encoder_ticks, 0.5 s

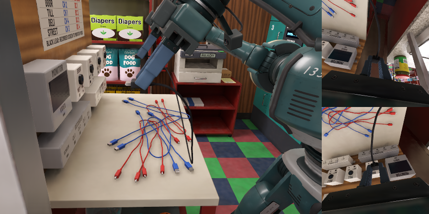R joints 113 37 -78 101 -98 96 -118, 516 -146 343, 56 0 -83, 0 100 0, 20. L joints 114 44 -76 103 -96 97 -123, 507 188 358, 57 -2 -82, 1 100 -1, 20. Torso joints 402. Base. Camera 506 544 456, -7 -92 -38, -100 6 4
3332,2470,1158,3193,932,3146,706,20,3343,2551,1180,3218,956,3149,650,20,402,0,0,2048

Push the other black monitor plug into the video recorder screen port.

3255,2299,1091,3069,832,3058,760,0,3293,2637,1175,3169,924,3093,515,0,402,0,0,2048
